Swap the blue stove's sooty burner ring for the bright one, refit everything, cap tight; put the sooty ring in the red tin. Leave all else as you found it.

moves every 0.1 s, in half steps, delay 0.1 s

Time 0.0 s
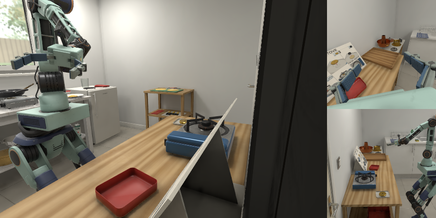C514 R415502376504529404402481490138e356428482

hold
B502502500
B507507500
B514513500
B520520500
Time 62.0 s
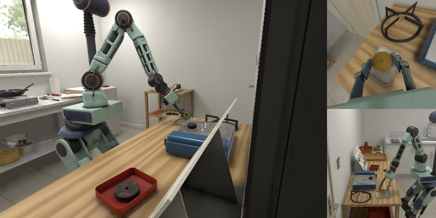C514 R530574514561577518528500404069e448442509

R508436463500508500500
R515432443500514500500
R520432427500518500500
R520438416500520500500
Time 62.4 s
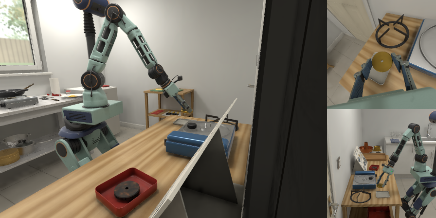C514 R532560505562577513521500402069e438436502

R522452404502522499500
R525468397500524500500
R527484396500524500500
R527492396500524500500
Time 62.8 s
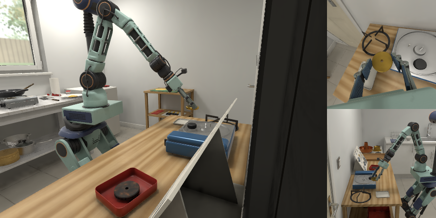C514 R537552484564577503504500400069e432434493

R526496392500526500500
R524498393500526500500
R526498398499524498500
R523498408498522501500
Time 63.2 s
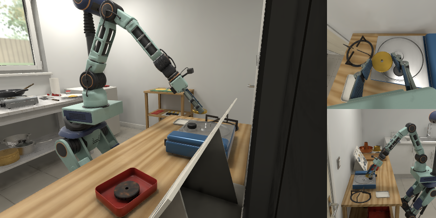C514 R542551461563577492486501401069e437436489

R518500427498518501500
R513506450499512498500
R507518472499508498500
R501524487
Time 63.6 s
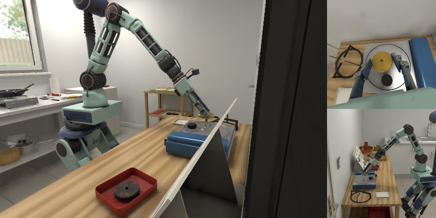C514 R546553446562577484474500403069e444440488

R501514497
hold
R498500501
hold
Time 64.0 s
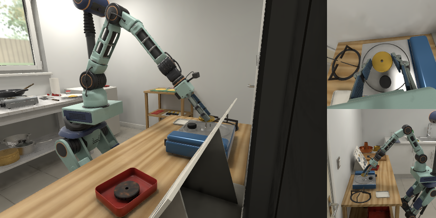C514 R546555446562577484474500404069e445441484

R500500500
hold
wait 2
R500510500
R500518500
